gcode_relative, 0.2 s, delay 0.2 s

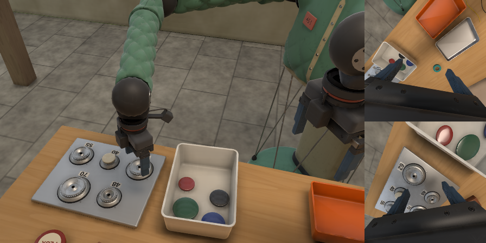R 835 205 99, 4 0 -100, -22 97 -1, 82. L 544 484 316, 0 0 -100, 0 100 0, 110. Camera 910 761 724, -26 -70 -66, -94 34 0

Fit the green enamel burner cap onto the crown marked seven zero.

T1 G91 G1 X-27.3 Y38.3 Z8.5 A0.5 B-1.1 C-4.2 S81.9
T2 G91 G1 X-0.3 Y0.2 Z0.0
